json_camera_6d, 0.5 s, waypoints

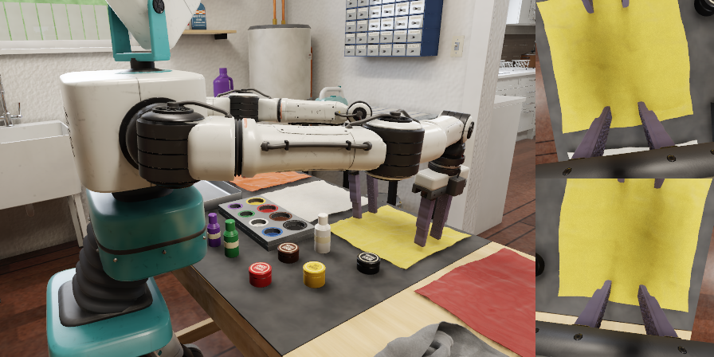R 368 133 903, -4 92 39, 83 -19 53, 48. L 260 86 1050, 11 97 20, -83 20 -53, 48. Base. Camera 448, -3 -95 -31
{"right": {"position": [0.368, 0.133, 0.903], "rotation": [-0.562, -0.343, 0.752, 0.826, -0.194, 0.529], "gripper": 0.048}, "left": {"position": [0.260, 0.086, 1.050], "rotation": [0.553, 0.110, -0.826, -0.827, 0.198, -0.527], "gripper": 0.048}, "base": [0.000, 0.000, 0.000]}

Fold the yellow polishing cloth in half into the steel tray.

{"right": {"position": [0.367, 0.146, 0.909], "rotation": [-0.563, -0.343, 0.752, 0.826, -0.196, 0.529], "gripper": 0.048}, "left": {"position": [0.261, 0.098, 1.054], "rotation": [0.553, 0.110, -0.826, -0.826, 0.199, -0.526], "gripper": 0.048}, "base": [0.000, 0.000, 0.000]}
